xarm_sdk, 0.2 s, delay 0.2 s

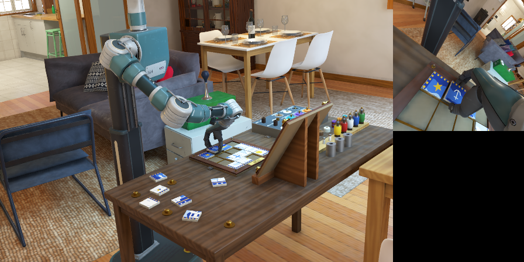R 289 161 817, 0 0 -100, -98 21 0, 50, tips 16 14 124, 23 80 125, 7 80 125, -10 42 56, -22 41 51. Base. Camera 1354 -1438 1605, -55 76 -34, 82 56 -7
arm.set_servo_cartesian([289.3, 160.9, 816.8, 179.9, -0.2, -101.9])
arm.set_gripper_position(444)
arm.move_thumb(15.9, 14.5, 124.2)
arm.move_index(23.5, 79.7, 125.3)
arm.move_middle(6.9, 79.5, 125.2)
arm.move_ring(-9.8, 42.5, 56.2)
arm.move_little(-21.8, 41.4, 51.2)
base.move(0.0, 0.0, 0.0)

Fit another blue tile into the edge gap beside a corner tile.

arm.set_servo_cartesian([289.4, 159.5, 816.9, 180.0, -0.2, -102.1])
arm.set_gripper_position(316)
arm.move_thumb(16.2, 29.5, 122.2)
arm.move_index(23.4, 73.6, 125.0)
arm.move_middle(6.1, 72.7, 123.8)
arm.move_ring(-9.9, 42.6, 55.9)
arm.move_little(-21.4, 41.5, 51.2)
base.move(0.1, -0.1, 0.0)
